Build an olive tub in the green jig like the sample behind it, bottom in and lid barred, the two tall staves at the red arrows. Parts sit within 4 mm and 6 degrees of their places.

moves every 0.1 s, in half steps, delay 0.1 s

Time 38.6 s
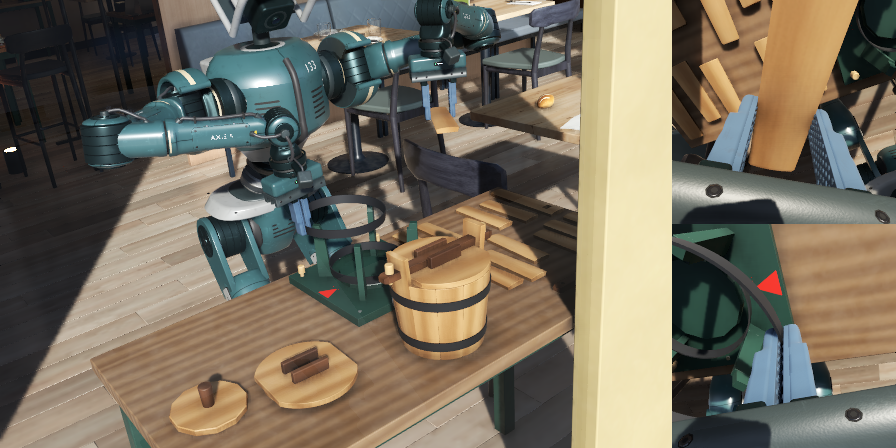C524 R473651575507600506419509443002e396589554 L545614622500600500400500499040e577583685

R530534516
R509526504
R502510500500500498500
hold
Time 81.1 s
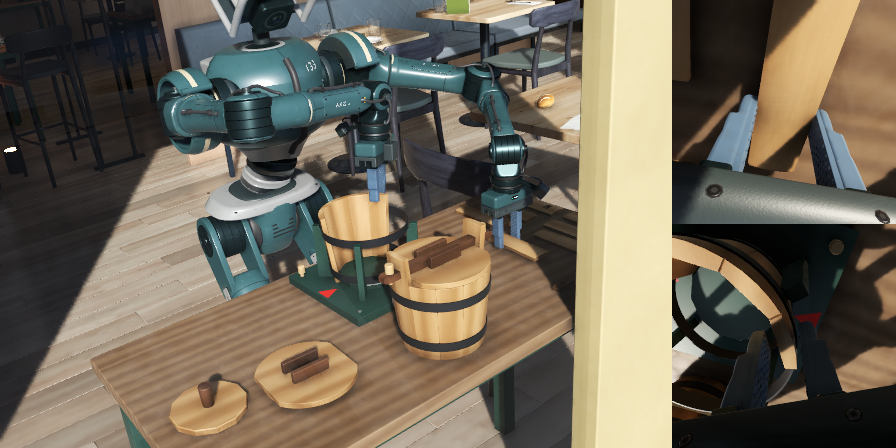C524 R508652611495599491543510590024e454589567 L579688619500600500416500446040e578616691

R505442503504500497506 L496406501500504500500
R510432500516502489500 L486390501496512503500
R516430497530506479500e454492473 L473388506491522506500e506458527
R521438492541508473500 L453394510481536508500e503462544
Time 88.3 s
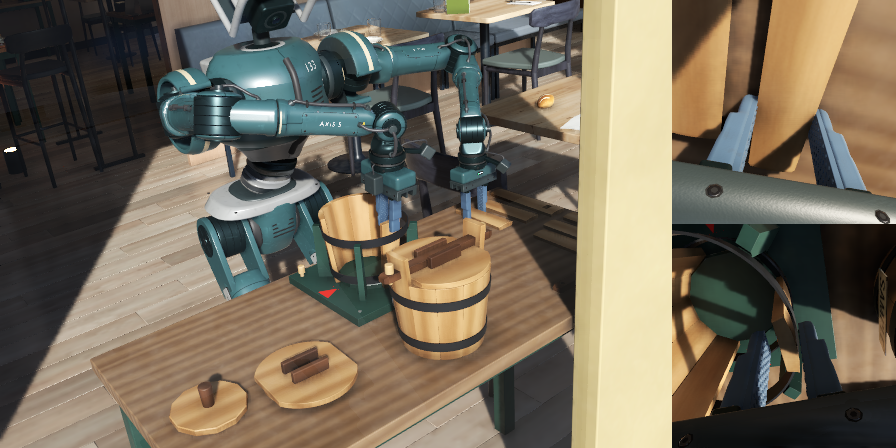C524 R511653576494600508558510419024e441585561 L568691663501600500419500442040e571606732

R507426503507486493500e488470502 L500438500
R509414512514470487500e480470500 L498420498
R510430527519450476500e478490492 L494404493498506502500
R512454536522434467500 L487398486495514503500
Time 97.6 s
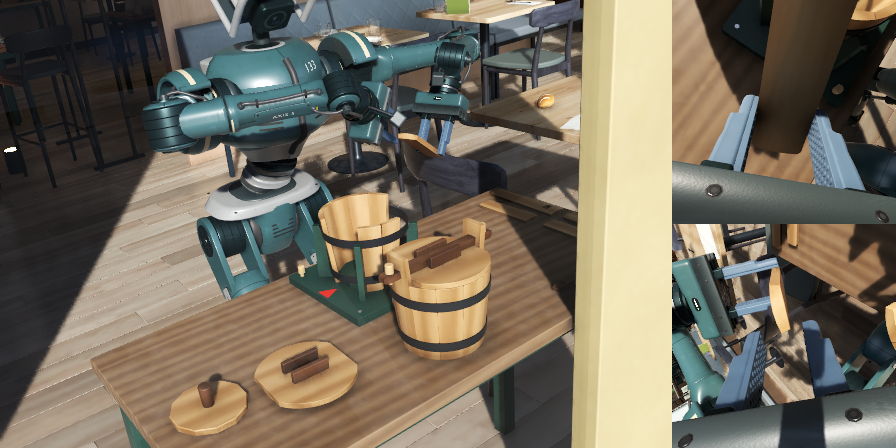C524 R520614605545558568467581452030e421585555 L539636630469583453417500556039e573601728

hold
hold
R514516518500498498492
R527530533
R531538543500498500500
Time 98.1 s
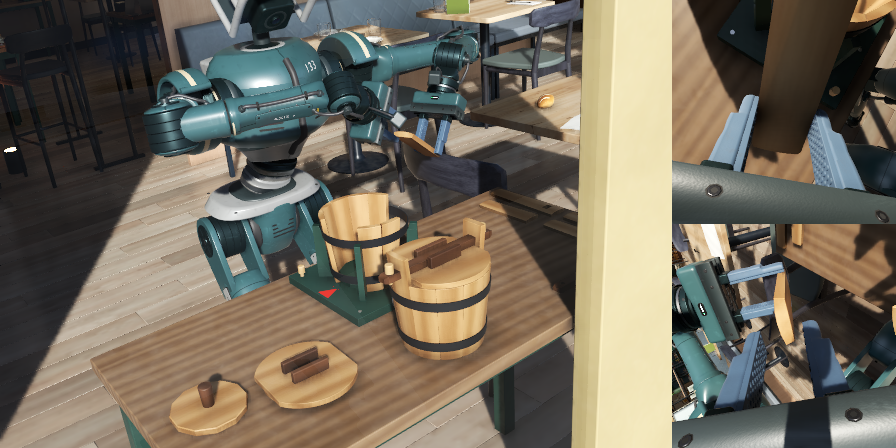C524 R521615606546557568467582453026e423587554 L538636630468582452417501556039e573601728

R526532537500500500478
R515520523500500500500
hold
hold
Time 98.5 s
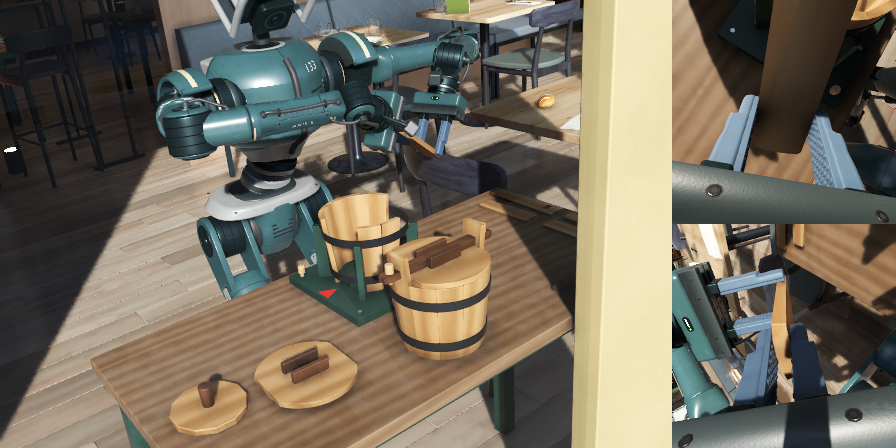C524 R527621613545557568467582453011e429589556 L539636630469582453417501556039e573601728

L497498496498500500512
hold
hold
hold
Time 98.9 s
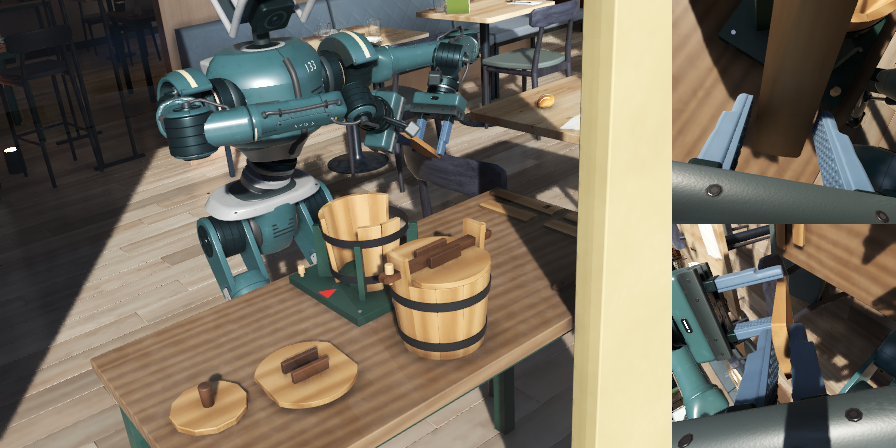C524 R527622614545557568467582453011e430589556 L538636630469582452417501556051e573601728

L502496502
L506484509
R500498498500502502500 L514472520502498502500
R498494490499506513500 L532472536509490502503
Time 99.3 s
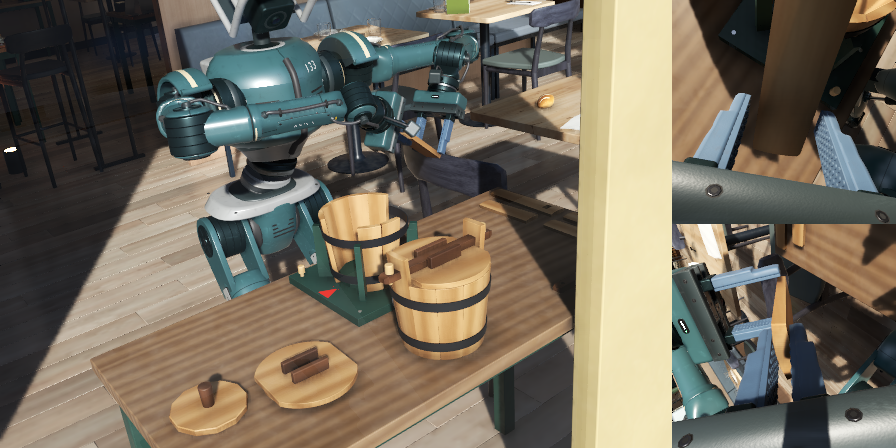C524 R527622614545557568468582453011e430589556 L539635631469582452417501556051e572601729

R493488477497514527500 L549484549519478504500
R491480465495524544500e508428519 L565520556532460506500
R490476453491534555500e512414528 L573554558540448508500
R489474447486542560500e521426532 L578570561542440506500
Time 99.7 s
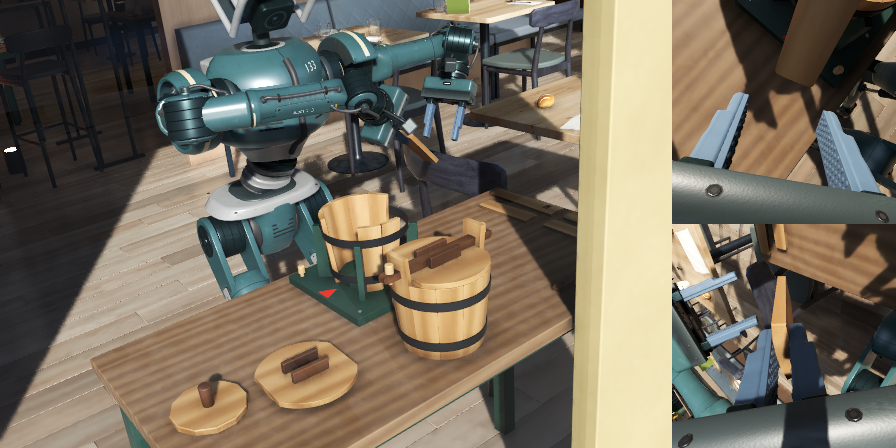C524 R526619609540567563448573456011e430581558 L548632640473587459409492541054e569599736

R489476447484548562500 L578570561541438502500
R491478449482554561500 L578568561540436498500
R494482450479558557500 L580570561538434496500
R494488452474560552500 L580570561535434493500
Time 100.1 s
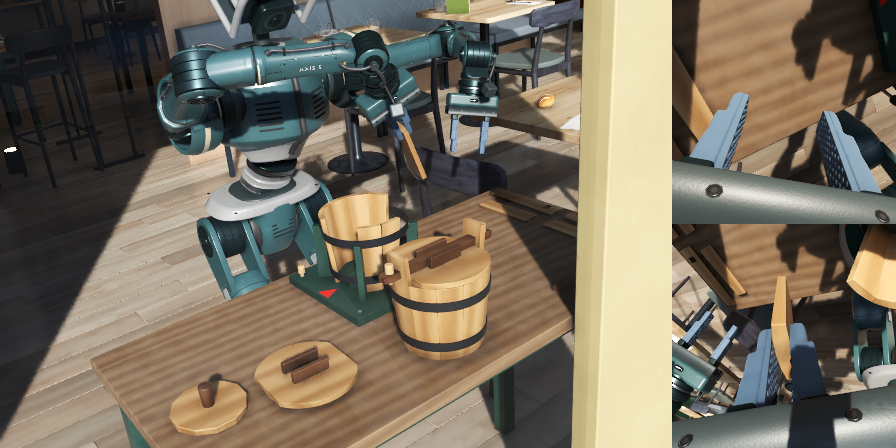C524 R523614598523587543410536475011e436565566 L565647654485596477402483493054e566599740

R494492452471560549500 L576570560532436489500
R495496456470560541500e547472548 L561572549524446489500
R496500462468556535500e543484542 L544576534516460490500
R496502470473544526500e536488537 L524566519509478494500
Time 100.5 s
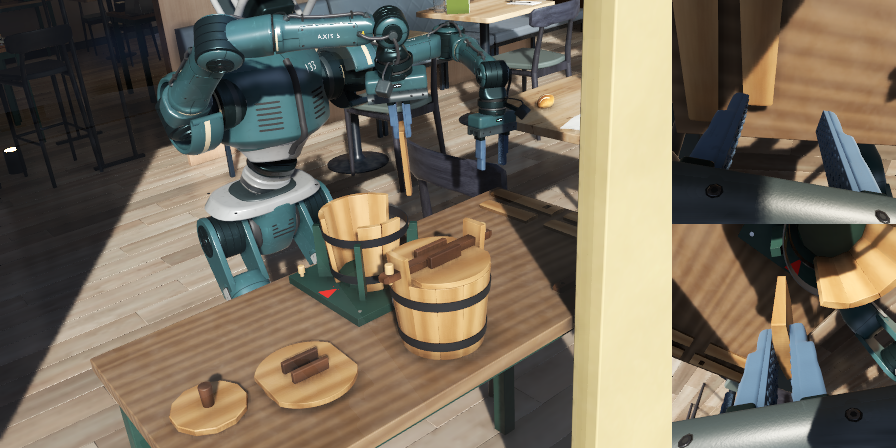C524 R522612588503598518401500514011e445556577 L581662666497600496415495447054e566599741

R498502478481530518500 L510550508504492497500
R500502488489516508500 L502526502
hold
R500500500
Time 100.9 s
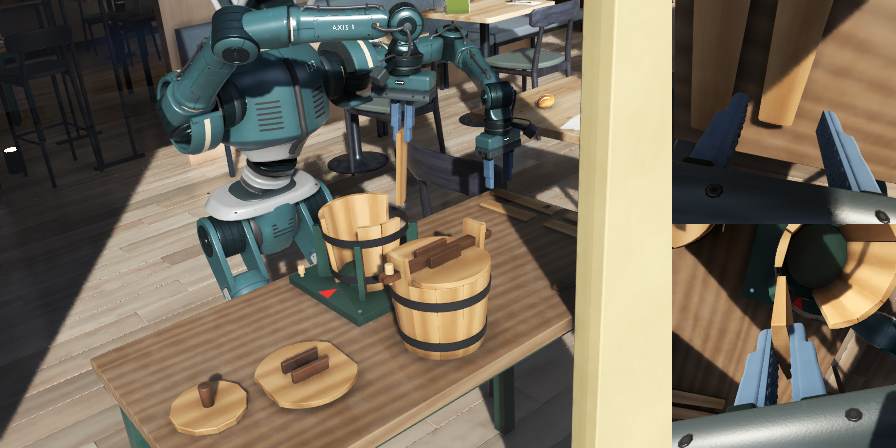C524 R522612583491600504408490539011e451555583 L584674669500600500421500439054e567600739

hold
hold
hold
R498522502 L500508500
R495546503 L500518500
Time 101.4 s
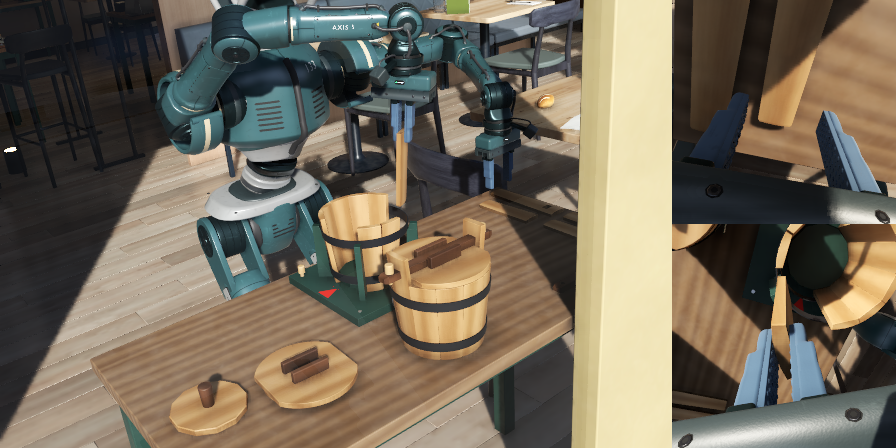C524 R522612583491600503408490539011e451555583 L584673669500600500421500439054e567600739

R492570502 L500528498
R492584502e503520483 L498534500
R491594504e507524486 L498538502
R491596506e509528486 L500536500500500498500
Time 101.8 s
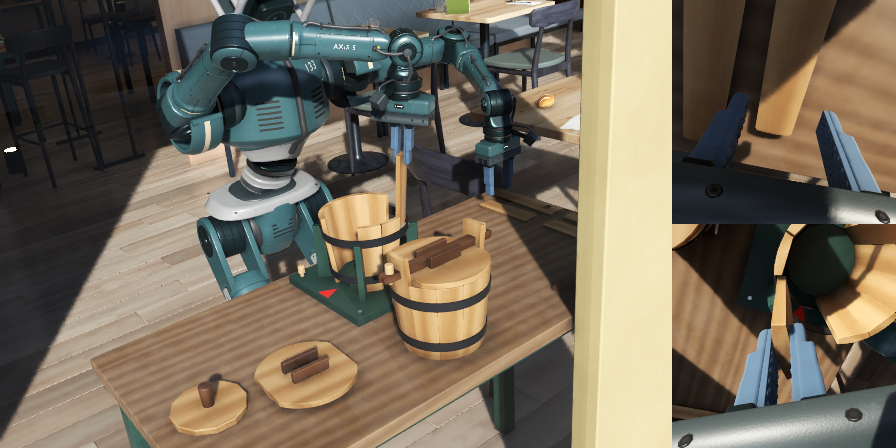C524 R520626583491600503408490539011e451558580 L584679668500600500421500439054e568601738

R491590504500502500500 L500532498
R492580502 L500528500
R494568499500502500500 L500524502
R496554499500504500500 L500522500
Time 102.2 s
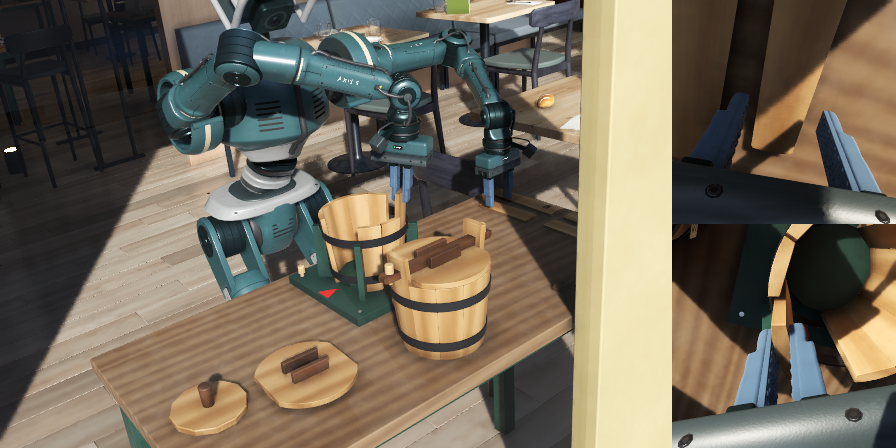C524 R518645584491600504409490539011e453565576 L584686669501600500421501439054e569603736

R498536498 L500522500
R500520500500502500513 L500518500500500500460
R500508500 L500510500500500500460
L500504500500500500460
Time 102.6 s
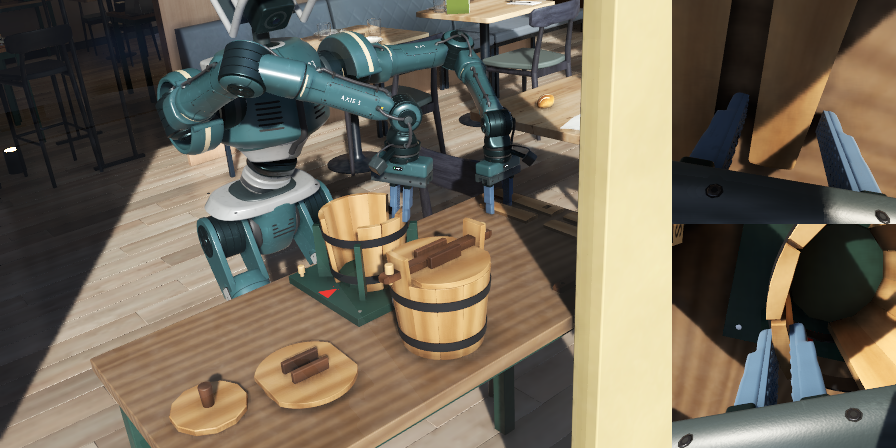C524 R518654584491600504409490541011e454569575 L584690669501600500421501439054e569604735

L500500500500500500460
R500496498 L500498500500500500490
R502478498 L500478500500500500490
R504454499502498500506e493478507 L500452500500500500490
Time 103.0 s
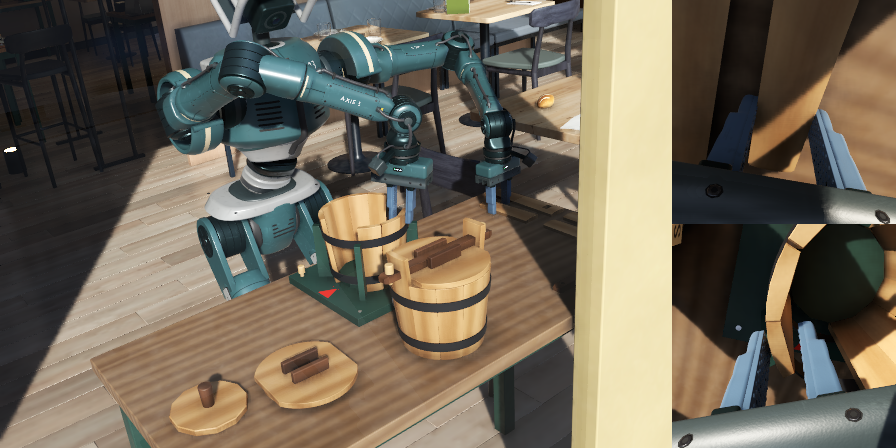C524 R518654584491600504409490541024e454569575 L584691669501600500421501439040e569604735

R507428505507490494500e482470504 L498418498500502500500
R509414512514478487500e468472492 L493394495498506500500
R506426521524460477500e451490471 L480384484495514503500
R502448530530444465500e444514454 L467386470489524506500
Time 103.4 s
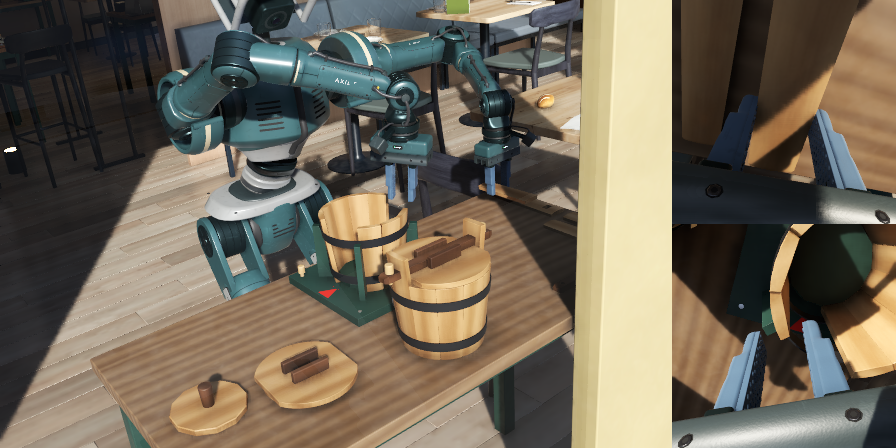C524 R519640585495600508406492533030e450564575 L583675668501600499420500440040e567600739

R501460535532438459500e438528447 L445398450484542510500
R503462536529438453500 L425416436476556511500
R503460536526440448500 L412434422468566511500
R501460535521444445500 L405444417463570508500
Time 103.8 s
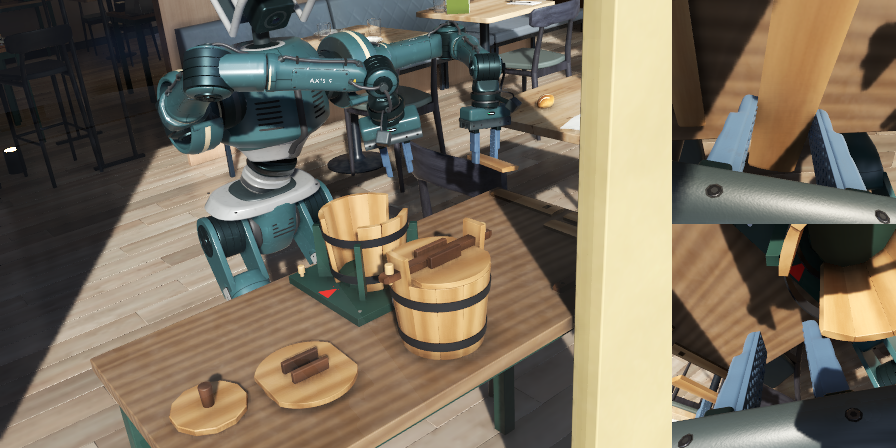C524 R520630592515594532402518492030e438568565 L572653658493599488407490466040e567599739

R501458535518446441500 L403448416460570502500
R501458535516448439500e455556470 L403450416457568501500
R503458532512454438500 L408450419454564497500e522506459
R502460528508462441500 L415454426456558495500e522502457
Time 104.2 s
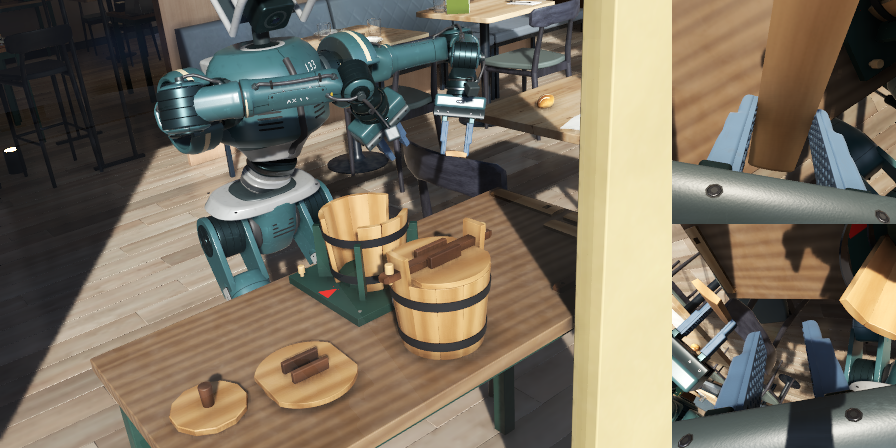C524 R520622600534577554429559462030e427580557 L552642640479592467403486521040e571601732

R501470522506472452500 L433462442464544495500e517502462
R499480516505480464500 L453474459474530495500e512504469
R500488510502490481500 L475486479485516497500
hold
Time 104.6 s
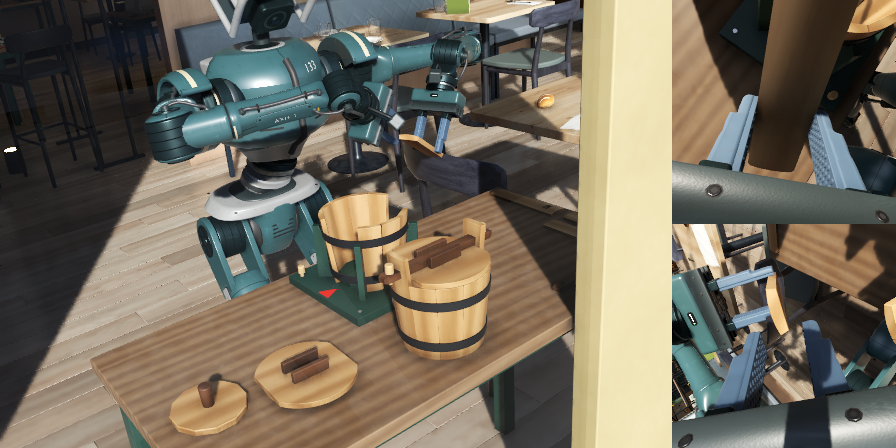C524 R520615604546559567464581453030e422590554 L537634628470583453416500554040e575602724

hold
hold
hold
hold
R514516518500498500492
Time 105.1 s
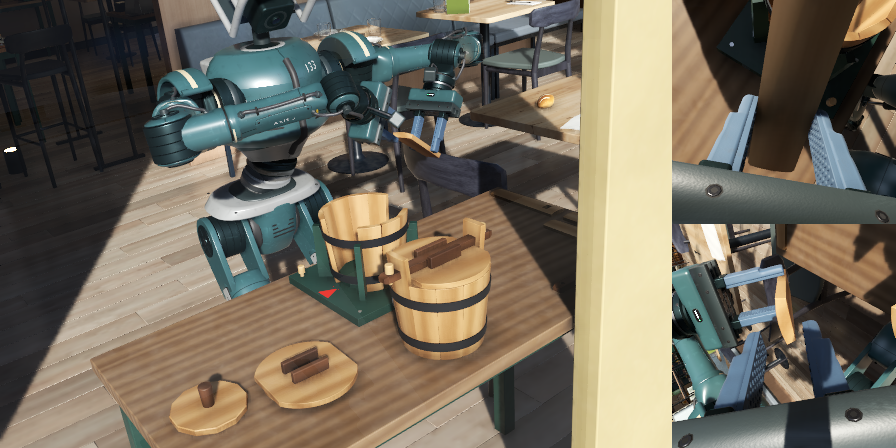C524 R520614605546558567467582453030e421591554 L536633627469582452417501556040e575602723

R525532534
R529538543
R526532537500500500478
R515518523
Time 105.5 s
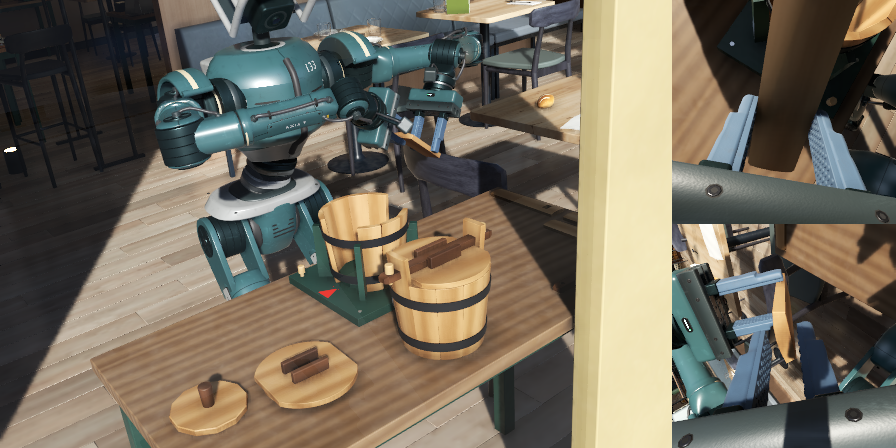C524 R525620611546558568467582453022e427593554 L536633627469582452417501556040e575602723

hold
R501502504
L497498496500500502512
hold
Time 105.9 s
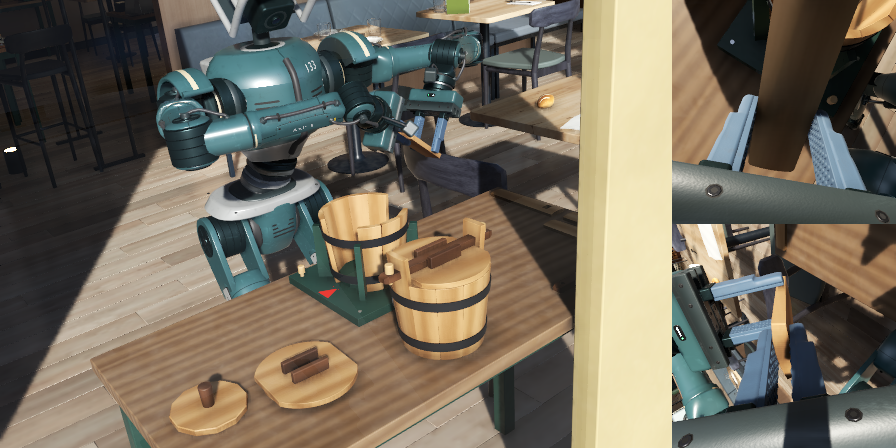C524 R526622613546557568467582453011e429594555 L536633627469582452417501556040e575602724

L500498498500500500500
hold
L500498502
R500500498 L503492505
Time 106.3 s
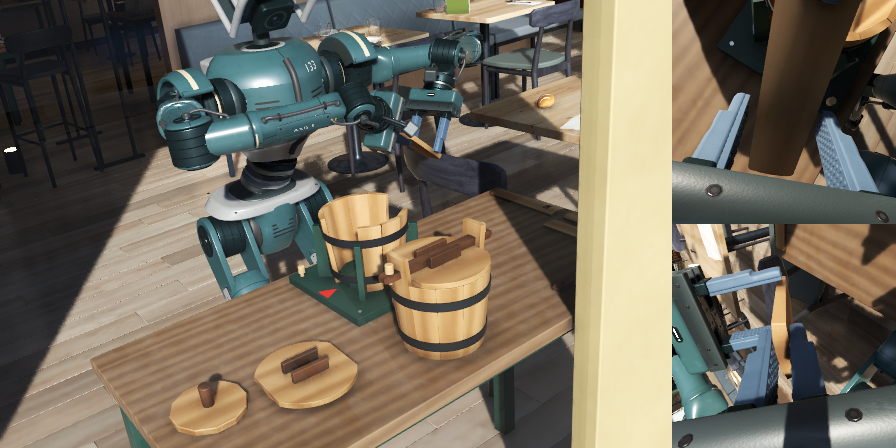C524 R527622614546558568467582453011e429594555 L536633627469582452417501556052e575602723

R500500498500498498500 L508480511
R494496491490492492500 L516468519
R487494484480482484500 L523464524502496502500
R476490474466470474500e485490497 L542484518511488502500
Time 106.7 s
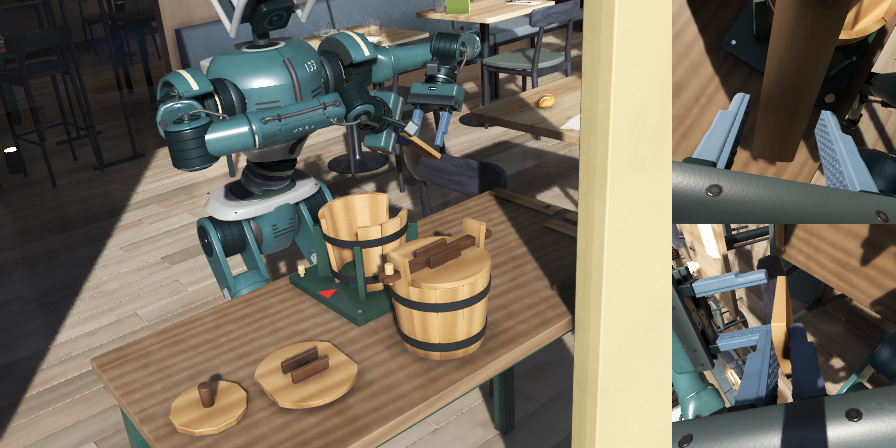C524 R526622613545558567470581450011e429594555 L538629629469582452417501556052e574601726

R470488465456458466500e479486496 L563510509519478504500
R467486460452450463500e483488497 L574530503524472505500
R467486460450444463500e487490499 L577540498526470505500
R467484460450440463500e487490499 L577542496525468503500
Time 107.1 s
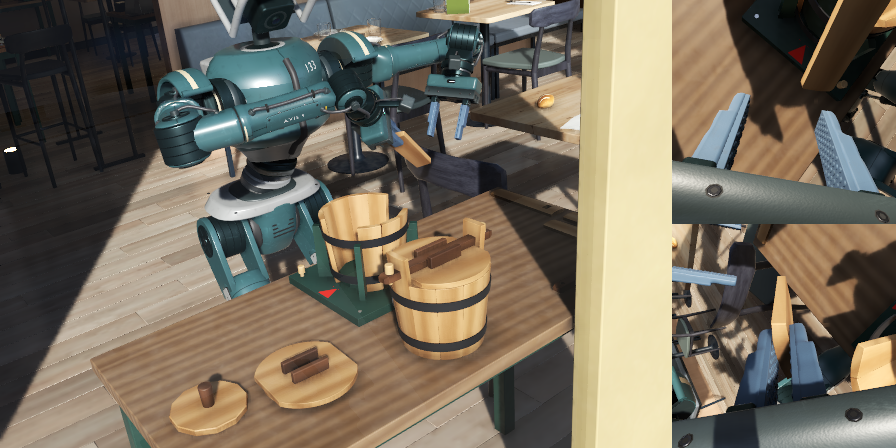C524 R520619606541567561506565424011e425592554 L550629632472586458410492543052e573600727

R465486460450438465500e487490499 L577542498525466503500
R466488462452436467500e485488499 L577542498523466501500
R466490462453434469500 L577542498522466499500
R468490462455432472500 L577542496522466498500
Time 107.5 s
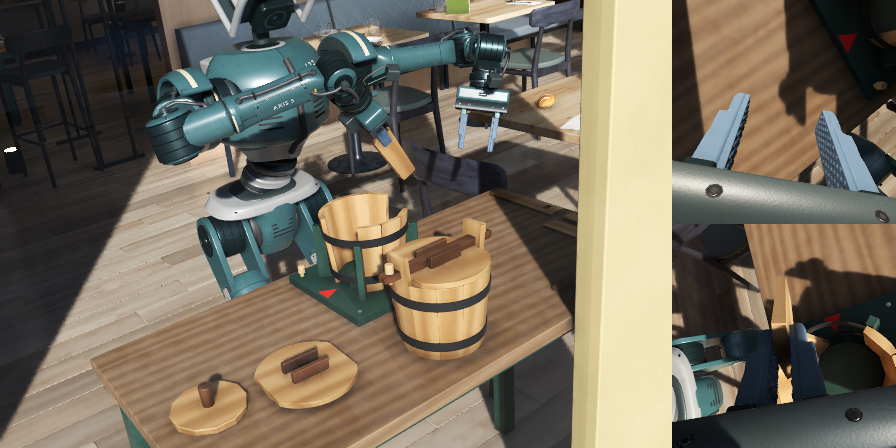C524 R513616598534579551555528421011e422589554 L566638631479592468403484518052e575602722

R468490462456430474500 L577542496522464498500
R468490464459428478500 L575542499522464498500
R468492464461426479500e496490501 L575540499520464496500
R468494464463424481500e496490501 L577540498519464494500
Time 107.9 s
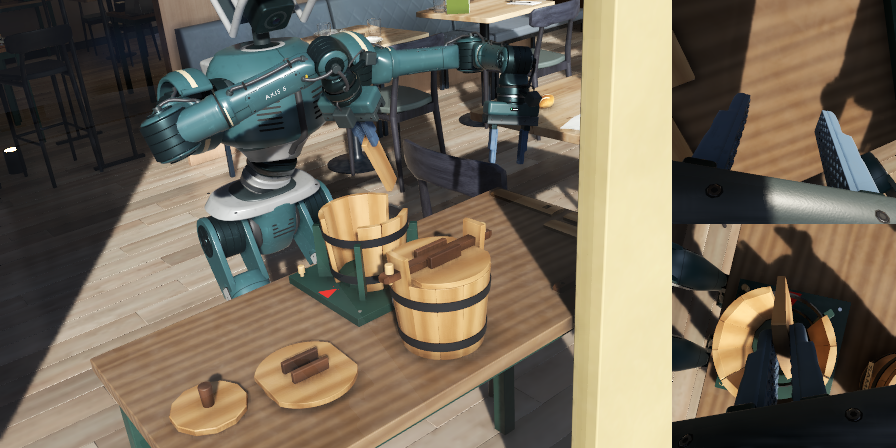C524 R506614590526588540590493456011e421589554 L583647631486597479402484490052e577604715

R470494463464424483500e496492501 L577540498519464494500
R468496466465422487500e498494500 L577540496517464494500
R468496466467420490500e498494500 L575540497517466492500
R468496466470418492500e498496500 L571546498514468491500
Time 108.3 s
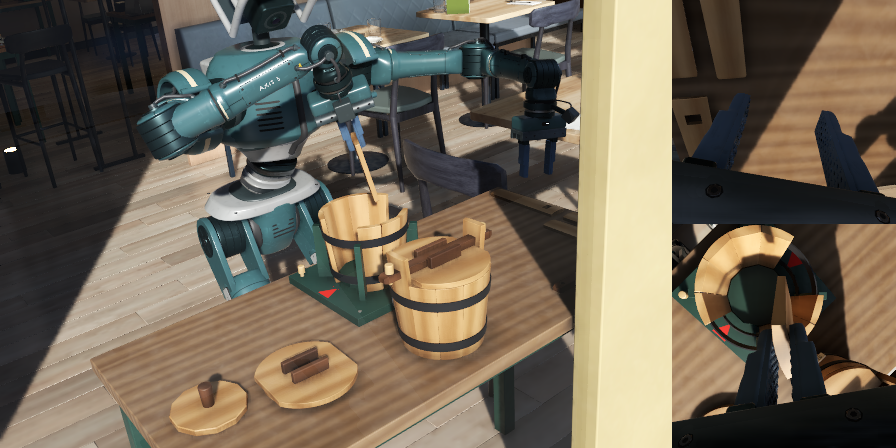C524 R499613582518594528596477514011e420587554 L599656631493599490408490462052e579606707

R470498465472420494500e498498500 L561550498512470491500
R473500467475422497500e490482502 L545552499509478494500
R473500469478426501500e484474503 L526550499505488495500
R479498476482440502500e489474504 L512544500
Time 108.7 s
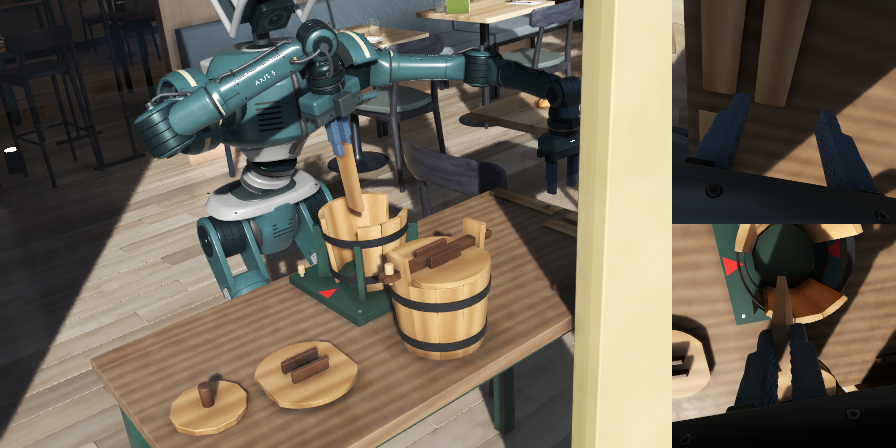C524 R493613575509598516570483569011e419585554 L612666631499600499418499443052e579609698

R484500483488458500500e489478504 L504532501
R492500491494478501500e490486502 L500516500500500500500
Re496494501
R500500500 L500500498
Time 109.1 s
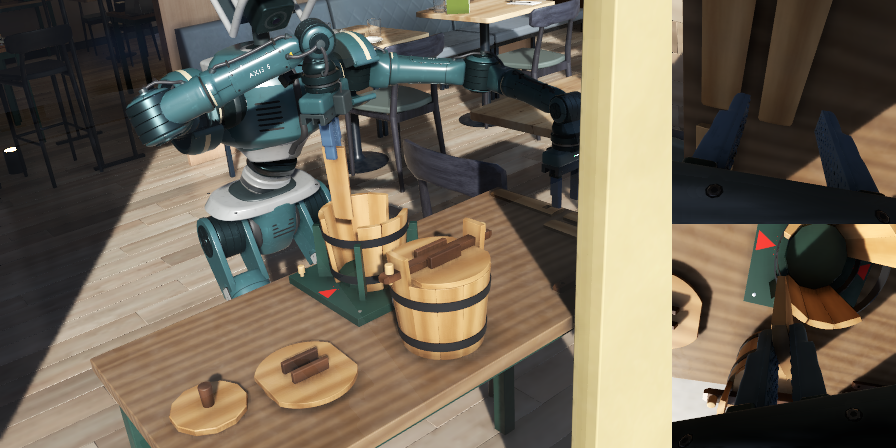C524 R489613571504600509544491590011e416581555 L614673631500600500419500442052e579611696

hold
R500502500 L500502500
R499520504500500498500 L500508500
R499544506 L500518500
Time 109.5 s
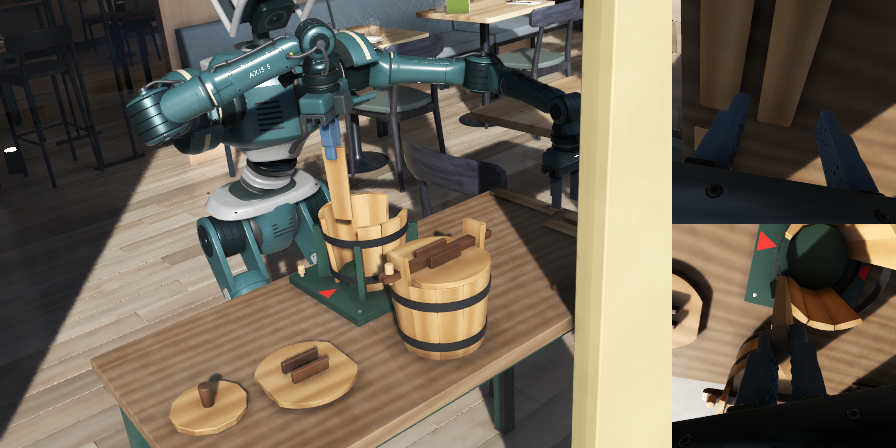C524 R489613571504600509543491590011e416581555 L614674631500600500419500442052e579611696

R502570508 L500528500
R504586507 L500534500
R504596509e494540493 L502536500
R504596509 L500536500
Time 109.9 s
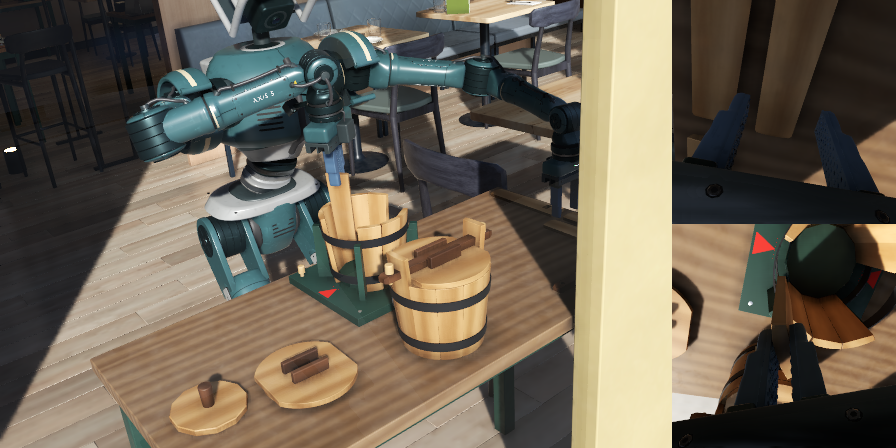C524 R489629572504600508543491590011e415588553 L614680630500600500419500441052e578613695

R504588509 L500532500
R506580507500498498500 L500528500
R505568503 L500524500
R502556502500498500500 L500524500
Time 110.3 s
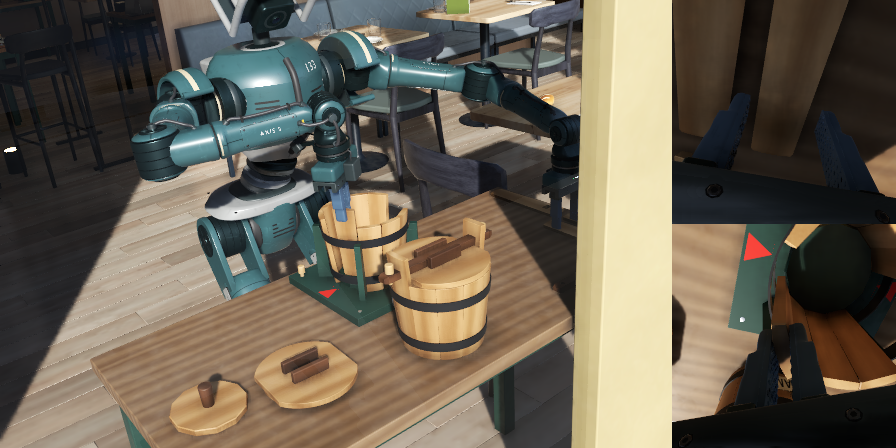C524 R490648574505600508542491590011e415596552 L614686631500600500419500442052e578616694

R500538502500498500500 L500522500
R502522502500498500513 L500520500500500498460
L500510500500500498460
L500504502500500500460
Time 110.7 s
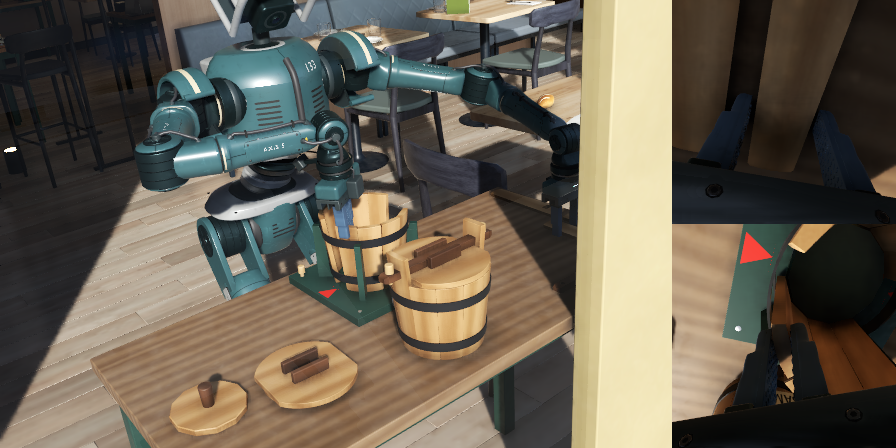C524 R491655574504600508541491591017e415601552 L614691630501600500419501442044e577618693

L500502502500500500460
R500498500 L500498502
R500490498 L500478500e505484503
R498476498e496482499 L500452500e507484503
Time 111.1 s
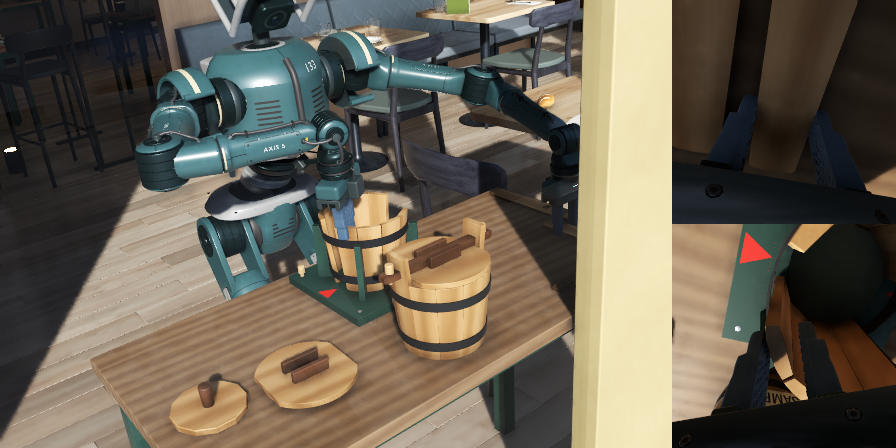C524 R491655574504600508541491591024e415601552 L614691631501600500419501442040e577618694

R497462496 L498418498e507466515
R500452498502500500506 L492394500498504502500
R505442505507502496500 L473382499495512505500
R515434513512504491500 L451384498491522506500
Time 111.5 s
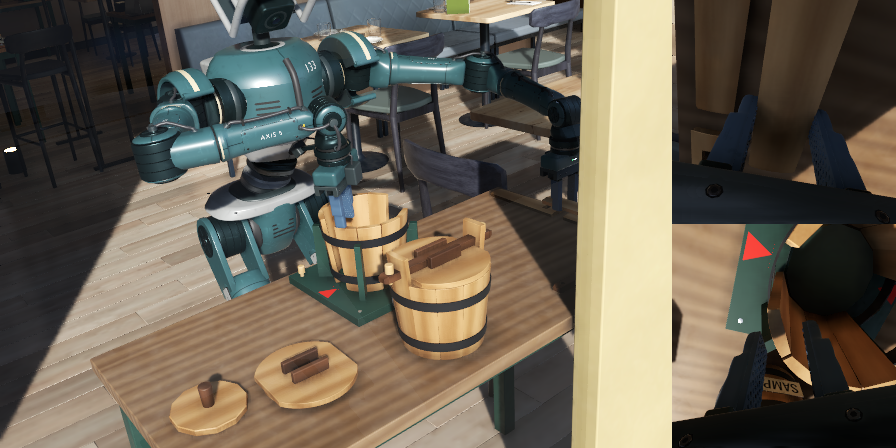C524 R491646574505599510541489590030e415597552 L613672630500600499418500443040e579611697

R531438530521506485500 L422402498485534507500
R545448548531506481500e508500500 L399422496480546510500
R553456557536508478500e515508501 L383442496476554511500
R555456558538510478500e515514501 L374454493471556508500
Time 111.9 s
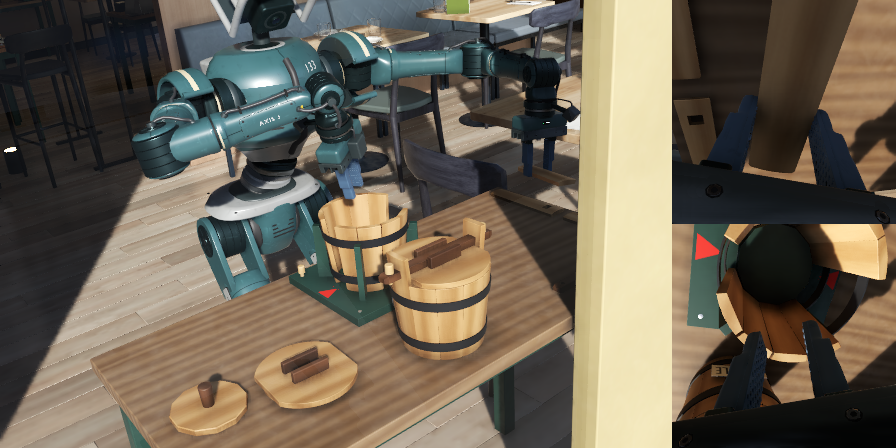C524 R498633581517595527543469585030e416595553 L595652630493599488406490469040e579606707

R555454558540508477500 L370460494469556506500e490492549
R554454556540508477500 L370460494466556505500e489484547
R553454557538508478500 L370458492464556503500e489486537
R549458551537508480500 L370458494463554499500
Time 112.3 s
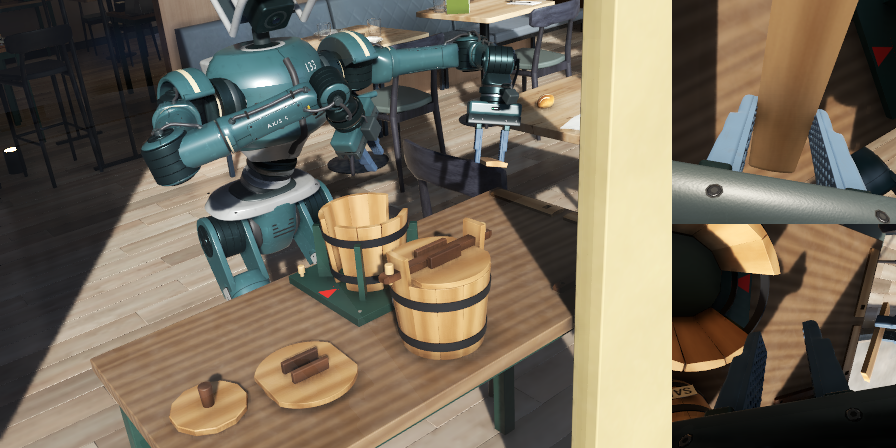C524 R510624594534579551540439569030e419599553 L568644628482594470402485512040e577603717

R544460546533506483500 L374458495463552497500
R534468538528504486500 L385462495465546497500
R526474529520502490500 L409470494471536498500
R519482521515502493500 L434478495479526496500
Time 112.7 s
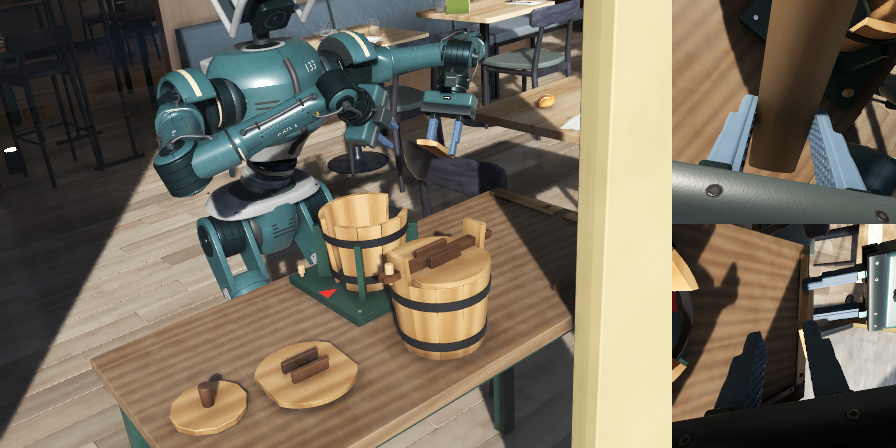C524 R518617602543563564535423553030e424605554 L545636627473586457411495545040e575602723

R510490510 L465488497487514499500
L487496499
R502500500502500500500
hold
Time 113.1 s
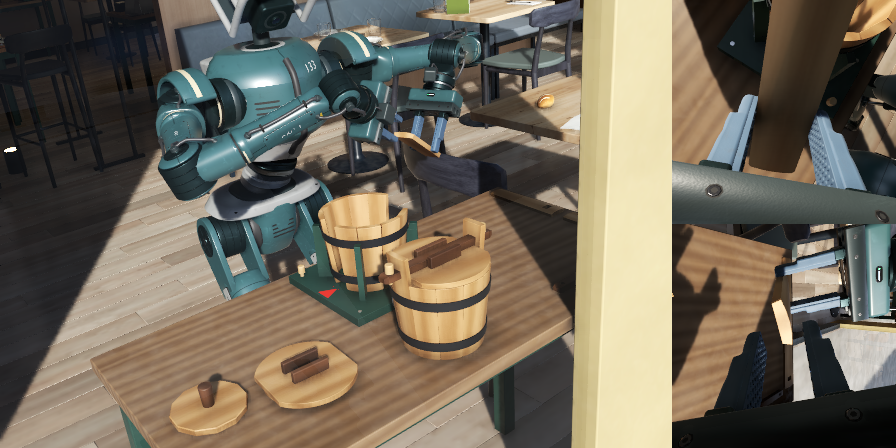C524 R520614605546558568533418547030e425606554 L536633627469582452417501556040e575602723

R500500500500500500500
R500502502500500500492
R511516516
R525530532
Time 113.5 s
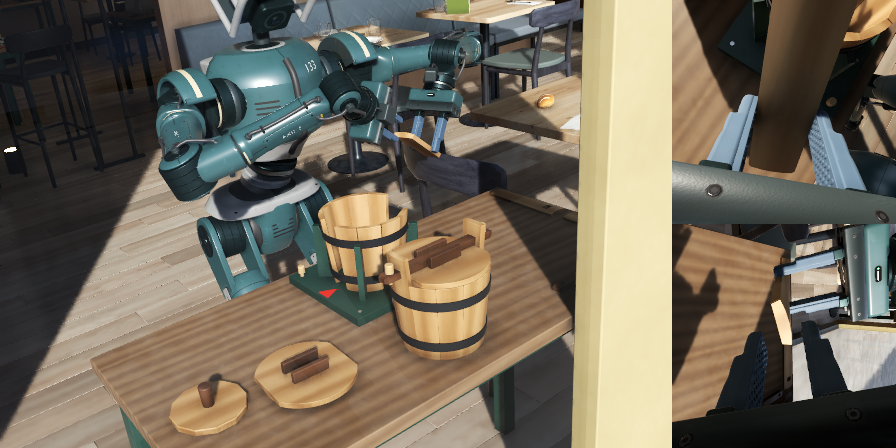C524 R521614605546557568533418546024e425607554 L536633627469582452417501556040e575602723

R530534539
R526530537500498500478e528506508
R515520523
hold
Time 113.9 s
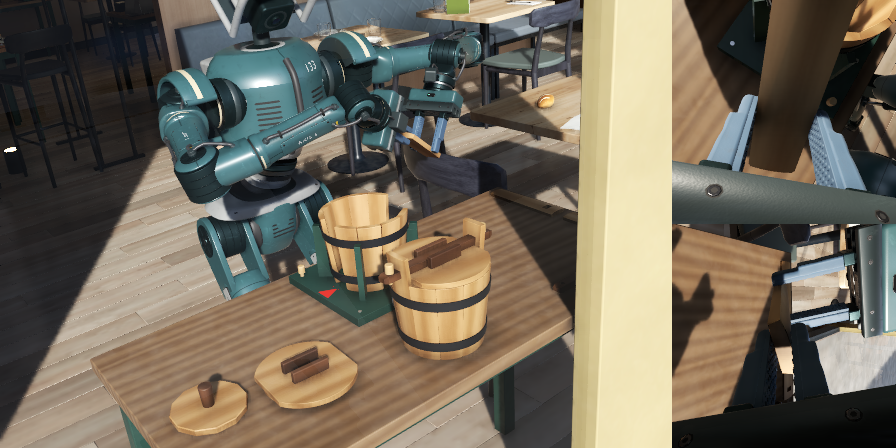C524 R526621613545557568533418547012e431609556 L536633627469582453417501556040e575602723

hold
L497498496498502500512
hold
hold
hold
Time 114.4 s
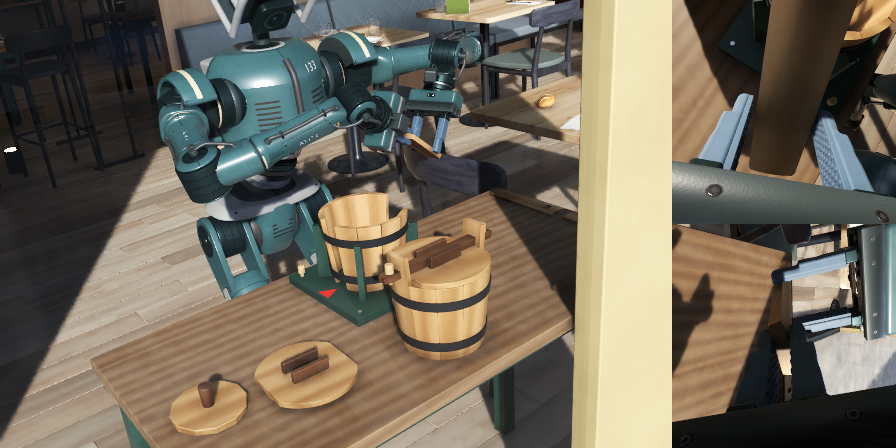C524 R526622613545557568533418547011e432609556 L536633627469582452417501556047e575602723

L500496502
L506482511
R500498498500502500500 L517470521502498500500
R499494494497504507500 L537472539509490502503
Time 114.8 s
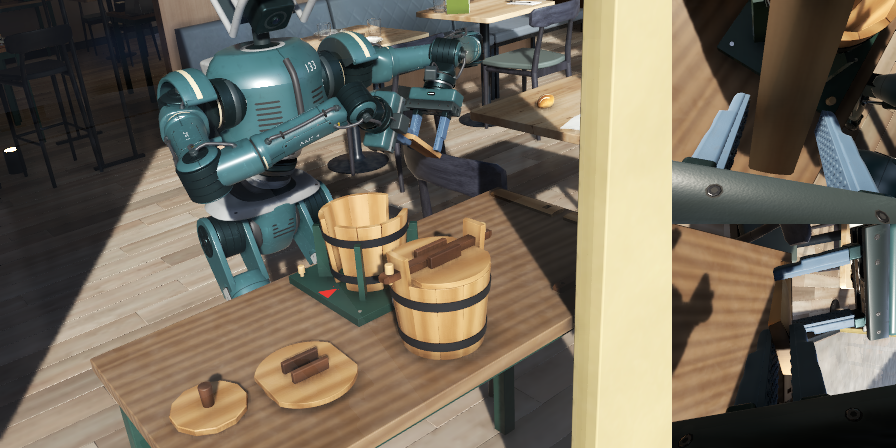C524 R527622613545557569533418547011e432609556 L537632627469582452417501556052e575602724

R496490489493506516500 L556486556517480505500
R494484483489512527500 L573518567526468507500
R493480477486516533500 L582546569534458505500
R494476471482520541500 L586562572536452505500
